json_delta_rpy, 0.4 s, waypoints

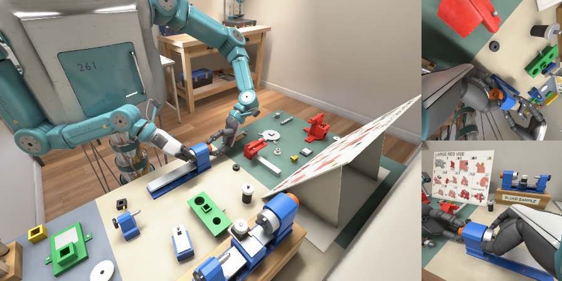R 354 126 80, 1 64 -76, 100 -2 0, 19, tips 16 23 124, 16 69 125, 6 45 63. L 354 206 71, -2 -100 1, -8 1 100, 25, tips 16 -27 124, 23 -67 125, 6 -67 125. Base. Camera 790 -99 503, -65 46 -61, 60 80 -3

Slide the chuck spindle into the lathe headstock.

{"right": {"position": {"x": -0.5, "y": -0.8, "z": -3.9}, "rotation": {"roll": -0.4, "pitch": 0.2, "yaw": 0.0}, "grip": 0.04, "thumb": {"thumb_x": 0.8, "thumb_y": 30.0, "thumb_z": -10.0}, "index": {"index_x": 4.3, "index_y": -30.0, "index_z": -12.0}, "middle": {"middle_x": 0.0, "middle_y": 0.0, "middle_z": -0.1}}, "left": {"position": {"x": -0.4, "y": -2.3, "z": 0.5}, "rotation": {"roll": -1.6, "pitch": -48.2, "yaw": 1.0}, "grip": 0.10, "thumb": {"thumb_x": -1.0, "thumb_y": -10.3, "thumb_z": -2.7}, "index": {"index_x": 0.0, "index_y": 5.2, "index_z": -1.1}, "middle": {"middle_x": 0.2, "middle_y": 5.0, "middle_z": -1.2}}}
